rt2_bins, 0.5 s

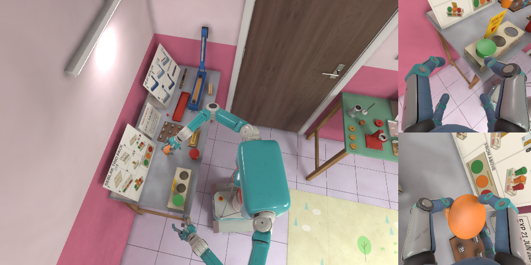R 580 -252 114, 62 16 -77, 26 -96 1, 60, tips 0 -33 121, 39 0 123, 0 40 125, -98 0 106. L 481 241 158, 46 -58 -67, -25 -81 52, 90, tips 0 52 123, 51 0 123, 0 -52 123, -52 0 123. Base. Camera 398 407 1625, -2 -46 -89, -100 3 1

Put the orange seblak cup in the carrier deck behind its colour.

0 75 191 157 125 127 132 163 128 128 128 128 128 128 128 128 128 128 128 128 128 128 128 128 128 128 72 128 128 128 128 128 128 128 128 128 128 128 128 128 128 128
